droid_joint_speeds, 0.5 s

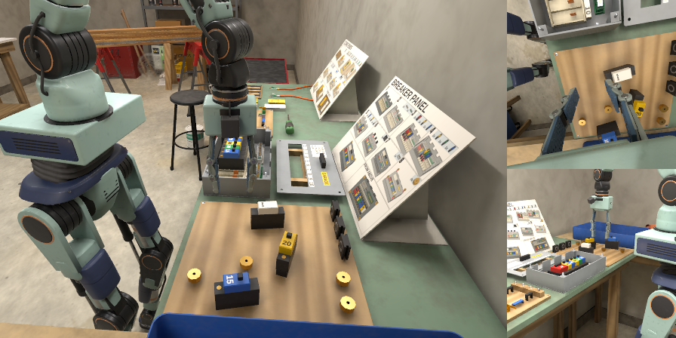R joints 7 25 -5 121 4 35 61, 430 -73 126, 0 1 -100, 97 26 0, 58. Torso joints 452. Base. Camera 580 -583 486, -17 83 -53, 98 21 1

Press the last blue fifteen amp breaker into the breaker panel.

[0.48, 0.29, -0.02, -0.56, 0.02, 0.27, -0.61, 0.58, 0.000, 0.000, 0.000, 0.000]
